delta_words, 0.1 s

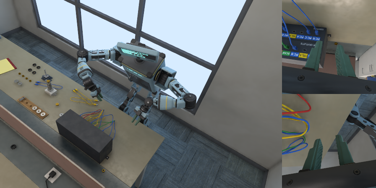R -180 1419 1244, 49 87 -5, 11 -1 99, 27. L 118 1372 978, -46 77 -44, 69 0 -72, 27. Base. Camera 1568, 9 72 68, 99 -12 0

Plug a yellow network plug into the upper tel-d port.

R right 0 L right 0 B493467500
